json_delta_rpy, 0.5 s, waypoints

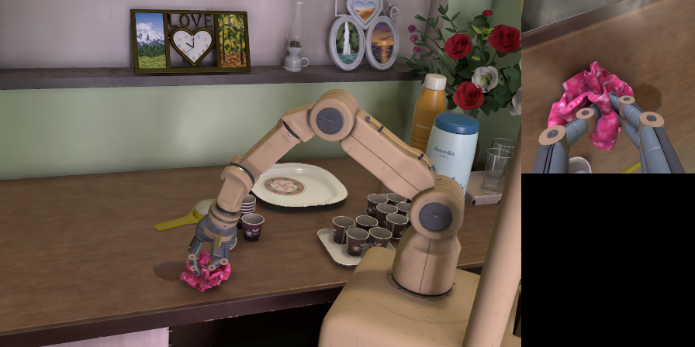R 474 50 34, 30 2 -95, 82 50 27, 0, tips 0 -10 122, 10 3 124, -10 5 124. Camera -39 1007 735, 35 -84 -41, -90 -42 8

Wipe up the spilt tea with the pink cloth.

{"arm": {"position": {"x": -0.7, "y": -0.5, "z": -14.0}, "rotation": {"roll": 0.1, "pitch": -0.2, "yaw": 0.1}, "thumb": {"thumb_x": 0.0, "thumb_y": 32.2, "thumb_z": -22.5}, "index": {"index_x": 0.0, "index_y": -27.7, "index_z": -18.7}, "middle": {"middle_x": 0.0, "middle_y": -26.1, "middle_z": -16.7}}}
